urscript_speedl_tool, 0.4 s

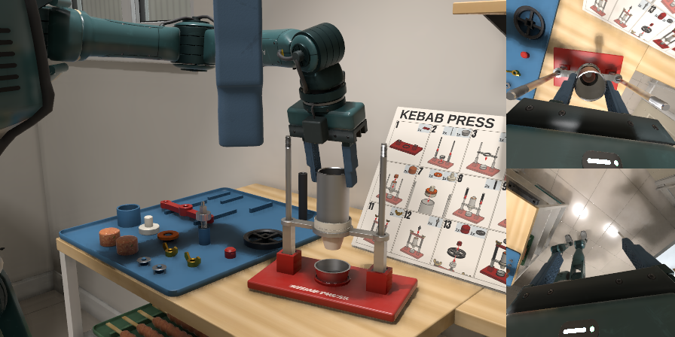R -9 42 327, 0 100 0, 3 0 -100, 110. L 123 228 873, 15 97 21, 81 0 -59, 51. Base. Camera 425, -1 24 97, 100 2 0

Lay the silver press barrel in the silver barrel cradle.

speedl(in_tool([0.000, 0.000, 0.000, 0.00, 0.00, 0.00]), a=5) # right
rq_move(0) # right
speedl(in_tool([-0.008, -0.001, 0.023, 0.00, 0.00, 0.00]), a=5) # left
rq_move(159) # left
set_base([0.000, 0.000, 0.000])
